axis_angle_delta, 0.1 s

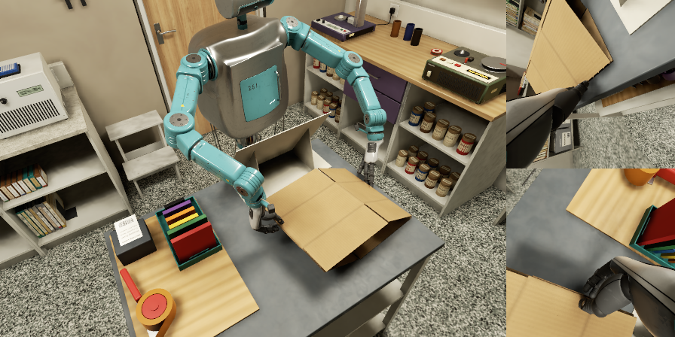R 569 -337 122, 32 67 -67, -27 -61 -74, 12, tips 15 33 124, 21 60 125, 4 59 123. L 584 217 11, 24 31 -92, -38 90 20, 25, tips 56 -104 74, 24 -138 102, 3 -149 107. Base. Camera 1027 -752 972, -58 43 -69, 65 76 -7

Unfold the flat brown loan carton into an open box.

right position: 0.6 4.8 3.1; rotation: 1.00 -0.04 0.09 1.9; thumb: 0.0 -0.4 0.0; index: 0.0 0.4 0.0; middle: 0.1 -1.0 -0.4
left position: -0.2 -1.0 -0.4; rotation: 0.36 0.38 -0.85 2.1; gripper: 3.2; thumb: 0.0 0.0 0.0; index: 1.0 -1.0 -1.2; middle: 0.7 -0.7 -1.1
base: 0.0 0.0 0.0
